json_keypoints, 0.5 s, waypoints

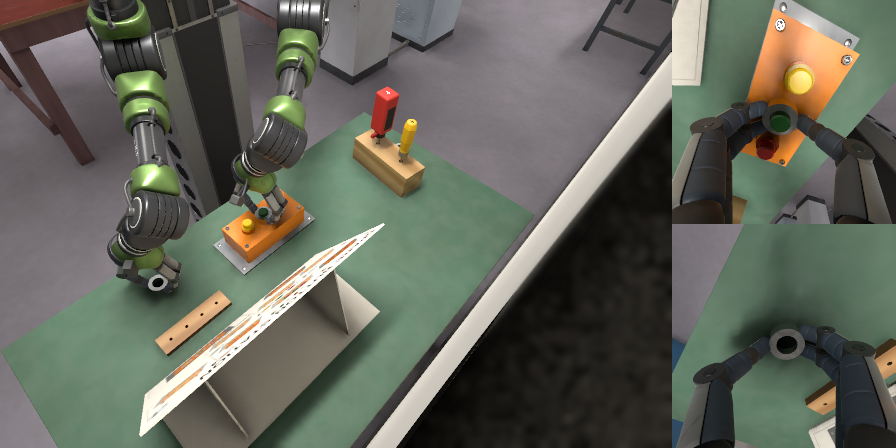R 268 -403 870, 0 0 -100, 72 70 0, 28, tips 0 -21 143, 12 23 146, -12 23 146. L 314 -152 923, 5 2 -100, -95 -31 -5, 27, tips 0 20 143, 12 -25 146, -12 -23 146. Base. Camera 777 -469 1604, -38 48 -79, 73 68 6
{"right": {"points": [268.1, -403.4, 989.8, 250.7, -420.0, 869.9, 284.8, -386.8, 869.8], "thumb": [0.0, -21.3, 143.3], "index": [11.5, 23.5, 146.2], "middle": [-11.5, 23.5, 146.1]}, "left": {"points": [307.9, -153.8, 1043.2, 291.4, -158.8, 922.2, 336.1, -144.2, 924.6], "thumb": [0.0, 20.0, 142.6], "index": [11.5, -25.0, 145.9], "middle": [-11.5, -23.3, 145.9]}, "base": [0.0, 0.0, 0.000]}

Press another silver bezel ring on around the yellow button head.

{"right": {"points": [268.2, -403.1, 990.0, 256.1, -414.6, 870.0, 279.5, -391.8, 869.9], "thumb": [0.0, 10.3, 127.6], "index": [11.5, -6.4, 133.2], "middle": [-11.5, -5.5, 134.1]}, "left": {"points": [309.2, -154.5, 1045.2, 291.3, -160.0, 924.1, 338.4, -144.7, 926.6], "thumb": [0.0, 22.4, 143.2], "index": [11.5, -27.3, 146.3], "middle": [-11.5, -25.1, 146.4]}, "base": [-0.1, 0.0, 0.000]}
